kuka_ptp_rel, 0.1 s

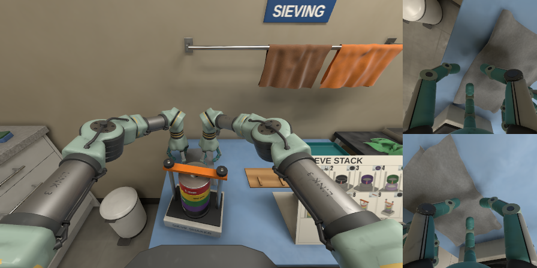R joints 91 -1 -117 42 -94 86 -14, 637 -33 841, 0 0 -100, -88 -47 0, 43, tips 0 -30 146, 25 15 146, -25 15 146. L joints 90 10 -110 51 -103 88 -20, 642 109 842, 1 0 -100, 85 -53 1, 44, tips 0 31 147, 26 -15 146, -26 -15 146. Torso joints 334. Base. Head 0 36. Camera 116 1 1385, 81 0 -59, 0 -100 0

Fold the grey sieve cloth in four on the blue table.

R: PTP_REL {A1 -0.06, A2 -0.06, A3 0.00, A4 -0.18, A5 0.00, A6 0.02, A7 -0.12}
R: GRIP(45.2)
L: PTP_REL {A1 -0.09, A2 -0.02, A3 0.00, A4 -0.08, A5 -0.01, A6 -0.06, A7 -0.02}
L: GRIP(45.4)
